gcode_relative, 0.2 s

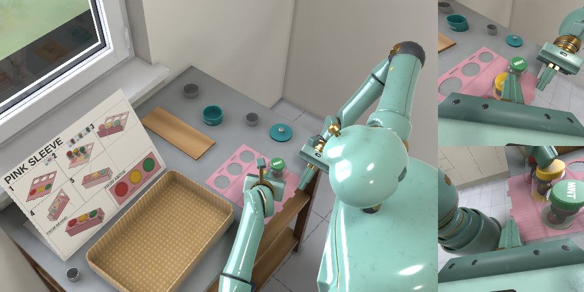R 279 -291 11, 27 78 -57, 94 -33 -1, 0. L 379 -246 78, 7 -84 -53, -100 -7 -1, 0. Base. Camera 243 558 1189, 22 -60 -77, -94 -34 -1

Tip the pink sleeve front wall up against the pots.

T1 G91 G1 X0.1 Y0.9 Z2.1
